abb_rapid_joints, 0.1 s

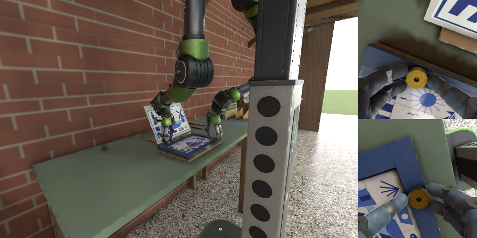R joints -57 -34 101 -43 -60 -91, 212 -140 50, -2 -1 -100, -98 21 1, 24, tips 0 -21 145, 12 20 146, -12 20 146. L joints -21 -5 81 38 -56 112, 402 39 50, -2 1 -100, 30 -95 -2, 25, tips 0 21 145, 12 -20 146, -12 -21 146. Torso joints 832. Base. Camera -235 656 358, 65 -73 -21, -75 -66 -3
T_ROB_R: MoveAbsJ [-56.5,-34.4,101.3,-43.5,-59.8,-91.2], vmax, fine, tool0;
T_ROB_R: g_MoveTo 24.1;
T_ROB_R: Set_thumb [0.0,-20.8,145.2];
T_ROB_R: Set_index [11.5,20.4,146.3];
T_ROB_R: Set_middle [-11.5,20.5,146.5];
T_ROB_L: MoveAbsJ [-20.9,-5.2,80.6,37.6,-55.5,112.1], vmax, fine, tool0;
T_ROB_L: g_MoveTo 24.7;
T_ROB_L: Set_thumb [0.0,21.3,145.0];
T_ROB_L: Set_index [11.5,-20.4,146.1];
T_ROB_L: Set_middle [-11.5,-20.7,146.5];
Set_torso [832.2];
Set_base [0.0,0.0,0.0];

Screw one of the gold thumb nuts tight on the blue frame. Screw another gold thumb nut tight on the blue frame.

T_ROB_R: MoveAbsJ [-49.0,-37.3,102.1,-40.1,-40.1,-113.4], vmax, fine, tool0;
T_ROB_R: g_MoveTo 15.5;
T_ROB_R: Set_thumb [0.0,-19.3,145.4];
T_ROB_R: Set_index [11.5,16.4,146.4];
T_ROB_R: Set_middle [-11.5,15.5,146.5];
T_ROB_L: MoveAbsJ [-24.3,-7.9,83.1,26.4,-41.9,137.4], vmax, fine, tool0;
T_ROB_L: g_MoveTo 16.2;
T_ROB_L: Set_thumb [0.0,19.9,145.4];
T_ROB_L: Set_index [11.5,-16.4,146.2];
T_ROB_L: Set_middle [-11.5,-15.7,146.5];
